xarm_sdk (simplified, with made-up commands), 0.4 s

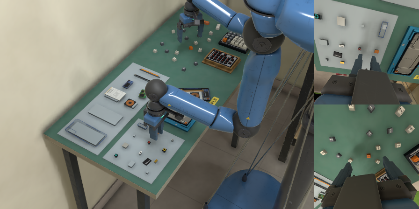R 589 -235 967, 0 0 -100, -50 -87 0, 94. L 366 323 945, 0 -1 -100, 7 -100 1, 27. Base. Camera -253 1144 2128, 42 -57 -71, -80 -60 0
right.set_servo_cartesian([589.3, -234.9, 967.0, -180.0, 0.2, -30.0])
right.set_gripper_position(850)
left.set_servo_cartesian([366.5, 322.8, 944.7, 179.4, -0.1, 4.1])
left.set_gripper_position(241)
base.move(0.0, 0.0, 0.0)

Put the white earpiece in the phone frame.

right.set_servo_cartesian([589.5, -234.9, 966.7, -180.0, 0.2, -30.0])
left.set_servo_cartesian([377.2, 399.1, 939.3, 179.8, 0.1, 4.1])
left.set_gripper_position(268)
base.move(-0.1, -0.1, 0.0)
